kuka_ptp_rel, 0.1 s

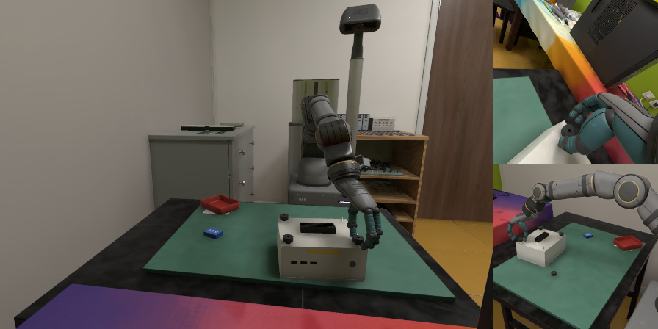R joints 7 48 14 60 5 38 -25, 676 59 763, 0 0 -100, 93 37 0, 33, tips 13 15 105, 20 61 105, 5 62 106. Torso joints 337. Base. Camera 1182 -65 1010, -96 -19 -21, -20 98 0

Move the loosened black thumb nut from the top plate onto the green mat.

PTP_REL {A1 0.21, A2 -0.51, A3 0.10, A4 0.92, A5 0.10, A6 -0.38, A7 -0.13}
GRIP(30.9)
SET_thumb({thumb_x -1.1, thumb_y 2.1, thumb_z 0.2})
SET_index({index_x 0.0, index_y -1.0, index_z 0.0})
SET_middle({middle_x 0.0, middle_y -1.5, middle_z 0.0})
